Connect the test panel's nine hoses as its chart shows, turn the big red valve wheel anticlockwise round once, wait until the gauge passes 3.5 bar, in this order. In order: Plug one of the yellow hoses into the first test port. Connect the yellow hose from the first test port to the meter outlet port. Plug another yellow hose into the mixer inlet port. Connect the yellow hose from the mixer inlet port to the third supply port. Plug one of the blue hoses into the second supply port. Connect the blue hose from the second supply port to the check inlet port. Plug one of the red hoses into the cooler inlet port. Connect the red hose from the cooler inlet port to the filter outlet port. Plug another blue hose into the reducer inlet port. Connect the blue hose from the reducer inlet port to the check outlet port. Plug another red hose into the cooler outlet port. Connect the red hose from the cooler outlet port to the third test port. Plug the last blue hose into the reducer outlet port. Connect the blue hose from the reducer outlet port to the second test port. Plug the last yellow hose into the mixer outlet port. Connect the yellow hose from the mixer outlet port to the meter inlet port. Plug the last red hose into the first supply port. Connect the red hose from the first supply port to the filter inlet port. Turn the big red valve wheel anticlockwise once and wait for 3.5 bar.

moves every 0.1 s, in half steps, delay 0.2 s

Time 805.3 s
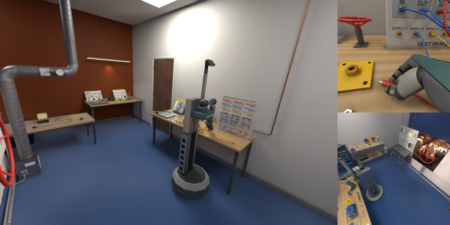C517 R681734783485580559597502524003t515532624i516558625m506544570e668607751

R500478500
Rm500500497
hold
Rm500500497
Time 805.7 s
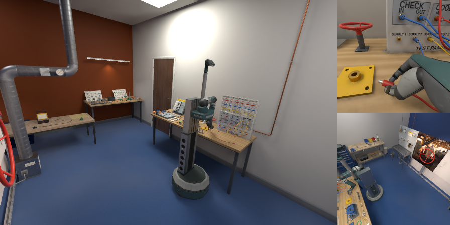C517 R681728783484580558597502523004t515532624i516558625m506544567e668600751

R499498501501502501500t501510497i501491497m500500497
R501498504503504506500t501511497i501490497m500501498
R506498506503508508500m500501498
R509496508505514515500i502490497
R512494514505518521500
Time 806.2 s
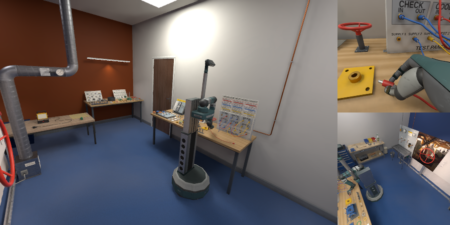C517 R682728784484578560598504521004t515533624i516558625m506545563e668600751

R514494517505524527500
R517494520506528531500
R520492522508532532500t502512497i502488496
R519492521506534534500t501511497i501489496
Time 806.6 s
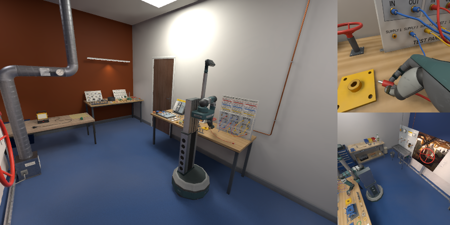C517 R684727787480574565598518509004t515533624i516558625m506545562e668597751

R519492521506534534500
R520492522505536532500t502513496i501487495
R529492519503536531500t503516495i503484494
R538488518503538528500t502513495i502487495
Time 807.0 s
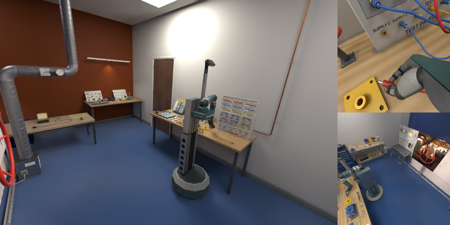C517 R688725792480565574590542487004t515533624i516558625m506545562e667593751

R548486513505540527500t503516494i503485494
R555486509503540525500t503518494i503482493
R558486506502534518500t503521493i504480492
R554488502502526513500t503523491i503477490
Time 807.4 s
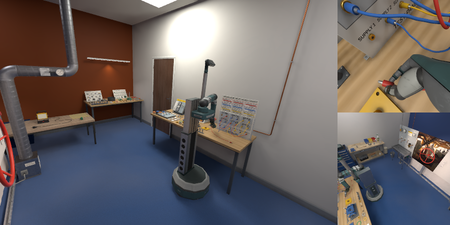C517 R696722797489558580571562465003t515533624i516558625m506545562e668589749

R552492498500520508500t503520492i501479490
R552492495500516506500t504512496i496486494
R549494492500512503500t506509498i498489496
R548494491500508500500t506510497i501490497
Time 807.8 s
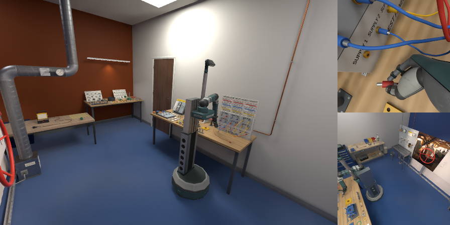C517 R708720798500556583554570453002t513535623i520558625m506545562e671588747

R541494492500506500500t504511497
R532496492500506500500
R524496495
R517498497500502500500
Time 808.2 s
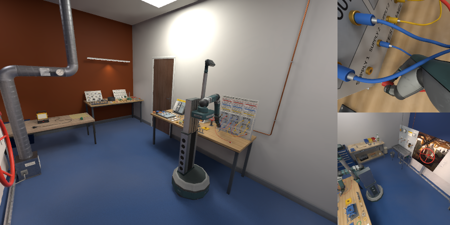C517 R718719797505556582550570449004t517533624i516558626m506545562e675589743

R508498497t500510497
hold
hold
hold
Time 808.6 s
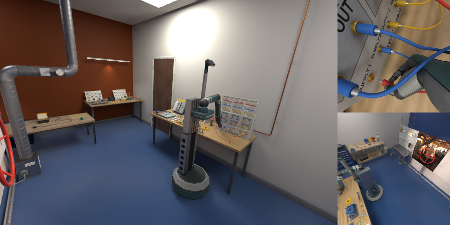C517 R722718796507556582548570448003t517533624i516559626m506545562e676589742

hold
R503498503
R506498506497498500500
R507500507496496501500
